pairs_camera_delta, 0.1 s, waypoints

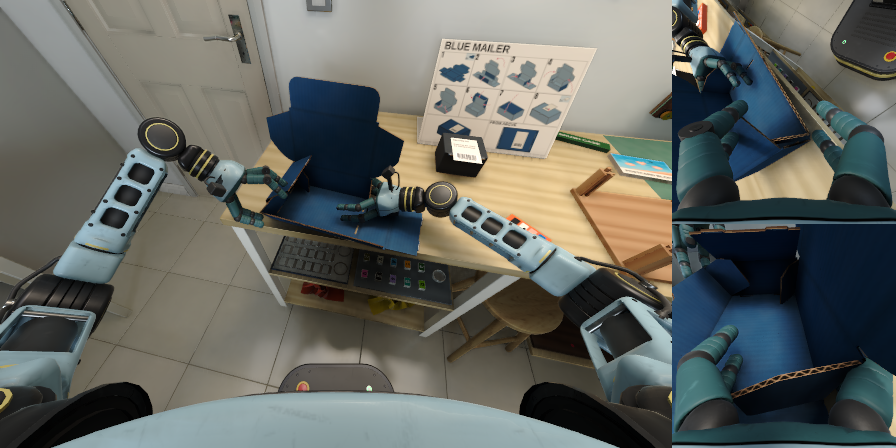R 40 -70 605, -89 -8 46, 36 -73 58, 96, tips 19 -56 131, 19 57 131, -19 56 131, -19 -57 131. L -156 -42 519, 70 49 52, -65 74 18, 71, tips 18 41 131, 19 -45 131, -19 -60 126, -19 41 131. Base. Head 0 53. Camera 1267, 0 -61 -80

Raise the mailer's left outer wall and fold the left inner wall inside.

R: position x=-2 y=+6 z=+6 rotation rx=+0.7 ry=+0.6 rz=-2.1 grip=-15 thumb thumb_x=+0 thumb_y=-1 thumb_z=+0 index index_x=+0 index_y=-5 index_z=+1 middle middle_x=+0 middle_y=+0 middle_z=+0 ring ring_x=+0 ring_y=-2 ring_z=+0 | L: position x=+6 y=+7 z=+5 rotation rx=-5.1 ry=+1.6 rz=+3.4 grip=+13 thumb thumb_x=+0 thumb_y=+0 thumb_z=+0 index index_x=+0 index_y=-20 index_z=-10 middle middle_x=+0 middle_y=+47 middle_z=+6 ring ring_x=+0 ring_y=+0 ring_z=+0 | base forward=+0 left=+0 turn_left=+0.0
